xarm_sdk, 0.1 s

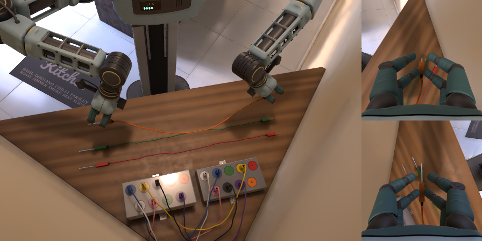R 434 -256 156, 10 -38 -92, -87 42 -26, 21, tips 19 -19 131, 19 19 131, -19 11 129, -19 -11 129. L 443 303 152, -3 59 -81, 88 41 26, 22, tips 19 19 131, 19 -19 131, -19 -12 130, -19 11 129. Base. Camera 819 -126 906, -40 13 -91, 22 98 5
right.set_servo_cartesian([433.7, -256.4, 156.5, -164.0, -16.9, -120.6])
right.set_gripper_position(161)
right.move_thumb(18.6, -18.8, 130.8)
right.move_index(18.6, 18.6, 130.8)
right.move_middle(-18.6, 11.3, 129.2)
right.move_ring(-18.6, -11.1, 128.7)
left.set_servo_cartesian([442.8, 302.5, 152.5, 161.9, -32.0, 124.7])
left.set_gripper_position(165)
left.move_thumb(18.6, 19.1, 130.8)
left.move_index(18.6, -18.8, 131.3)
left.move_middle(-18.6, -11.7, 129.7)
left.move_ring(-18.6, 10.6, 129.1)
base.move(0.0, 0.0, 0.0)

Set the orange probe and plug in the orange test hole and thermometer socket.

right.set_servo_cartesian([458.1, -233.5, 186.4, -162.8, -7.2, -127.4])
right.set_gripper_position(165)
right.move_thumb(18.6, -19.0, 130.9)
right.move_index(18.6, 18.9, 130.9)
right.move_middle(-18.6, -9.0, 118.5)
right.move_ring(-18.6, 8.7, 117.9)
left.set_servo_cartesian([465.0, 306.4, 175.8, 161.3, -22.2, 131.8])
left.set_gripper_position(167)
left.move_thumb(18.6, 19.3, 130.8)
left.move_index(18.6, -18.9, 131.2)
left.move_middle(-18.6, 8.8, 119.2)
left.move_ring(-18.6, -9.1, 118.3)
base.move(0.3, 0.0, 0.0)
